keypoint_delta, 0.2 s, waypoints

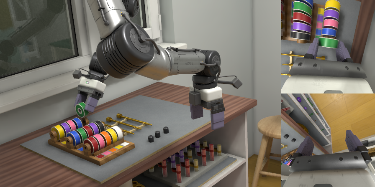R 151 481 1165, 0 100 -1, 44 -1 -90, 94. L -259 516 1475, -42 81 -42, -71 0 70, 52. Camera 628, -3 31 95, 100 10 0

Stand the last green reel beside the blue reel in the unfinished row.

R500500500500500501499500500 L495510501494489487488490494
